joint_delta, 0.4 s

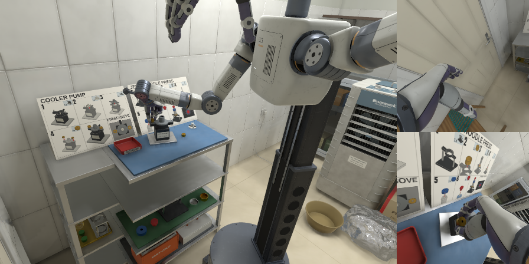R joints 26 3 7 76 -38 -112 99, 514 -389 141, 0 0 -100, -48 -88 0, 24, tips 15 26 124, 23 65 126, 6 64 125, -10 40 66, -21 39 59. L joints 11 115 19 108 109 -75 25, 443 401 646, 0 0 -100, -100 0 0, 96, tips 15 12 123, 21 -106 124, 4 -106 125, -13 -107 122, -28 -104 102. Torso joints 901. Camera 548 763 676, -22 -86 -47, -97 22 6

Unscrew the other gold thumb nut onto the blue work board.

R390572426651610627259480t501522494i499493497m500492497r500500497l501500497 L498502501501501501502500
